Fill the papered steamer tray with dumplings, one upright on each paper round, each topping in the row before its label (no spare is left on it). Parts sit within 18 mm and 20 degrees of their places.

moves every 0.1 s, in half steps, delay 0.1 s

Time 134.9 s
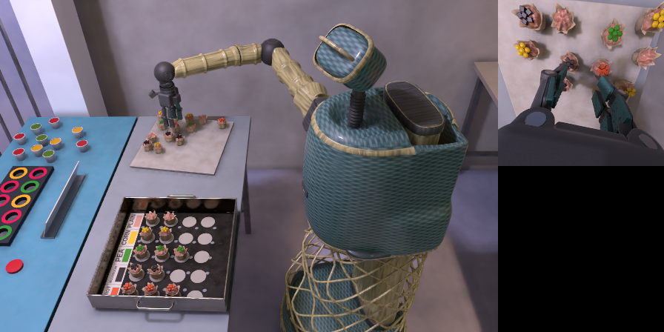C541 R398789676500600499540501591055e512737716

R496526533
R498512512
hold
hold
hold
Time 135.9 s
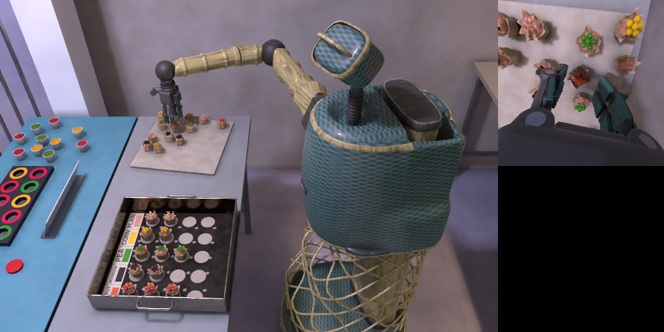C541 R398793682500600500540500592055e512738717

hold
hold
hold
R502532501
R500560503500502500500
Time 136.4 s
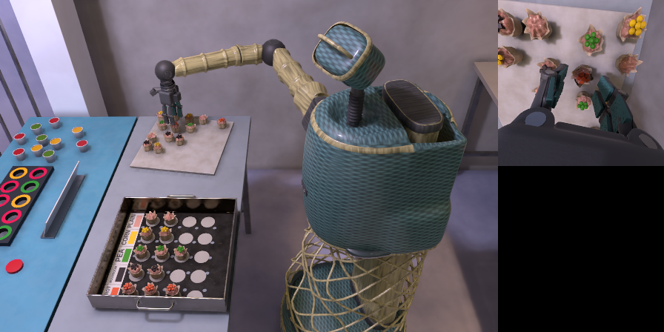C541 R398793681500600500540500592055e512738717

R499564504
R499550504
R500532503
R502518501
hold
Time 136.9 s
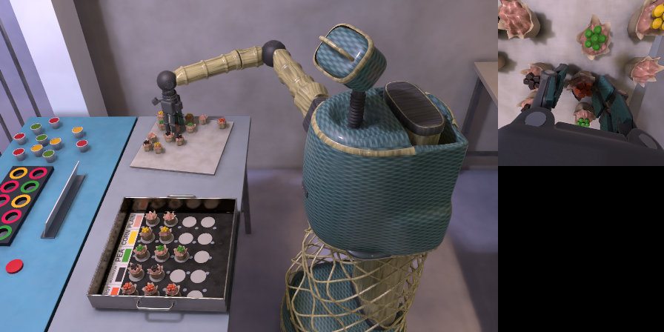C541 R398806681500600500541500591055e512739717

R500500497
hold
R499498494502500501489
hold
hold
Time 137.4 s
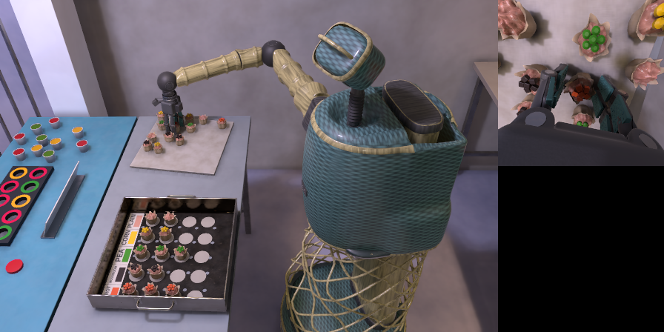C541 R398806682500600500541500591052e512739717

hold
hold
hold
R503500497500500500497
hold
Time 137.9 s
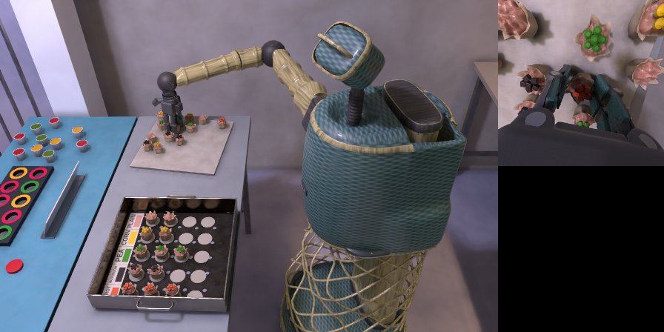C541 R398806681500600500541500591044e512739717

hold
hold
R500502500500500500497
hold
hold
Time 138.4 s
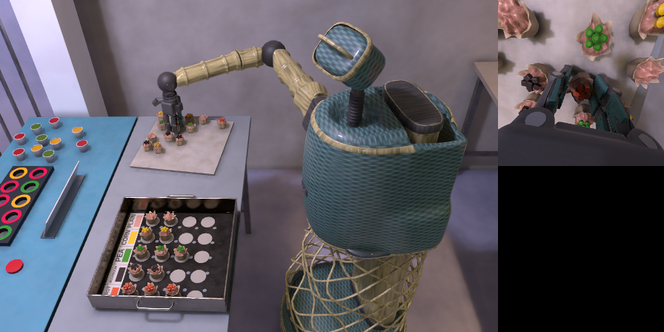C541 R398806681500600500541500591039e512739717

hold
hold
hold
hold
hold
